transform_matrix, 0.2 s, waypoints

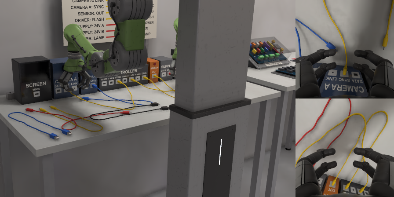R 439 -350 75, 0 0 -100, -42 91 0, 40, tips 18 -28 131, 18 28 130, -18 28 131, -18 -28 131. L 557 168 54, 3 0 -100, -9 100 0, 40, tips 18 28 130, 18 -28 131, -18 -28 131, -18 28 130. Base. Camera -963 904 551, 76 -57 -30, -60 -80 2
right matrix: -0.909 -0.417 0.005 0.439 -0.417 0.909 0.005 -0.350 -0.006 0.002 -1.000 0.075; gripper: 0.040; thumb: 0.018 -0.028 0.131; index: 0.018 0.028 0.130; middle: -0.018 0.028 0.131; ring: -0.018 -0.028 0.131
left matrix: -0.995 -0.092 0.026 0.557 -0.092 0.996 0.001 0.168 -0.026 -0.002 -1.000 0.054; gripper: 0.040; thumb: 0.018 0.028 0.130; index: 0.018 -0.028 0.131; middle: -0.018 -0.028 0.131; ring: -0.018 0.028 0.130
base: 0.000 0.000 0.000

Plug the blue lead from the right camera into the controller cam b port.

right matrix: -0.909 -0.417 0.005 0.439 -0.417 0.909 0.006 -0.351 -0.007 0.003 -1.000 0.074; gripper: 0.041
left matrix: -0.934 -0.357 0.004 0.539 -0.357 0.934 -0.002 0.141 -0.003 -0.003 -1.000 0.055; gripper: 0.041
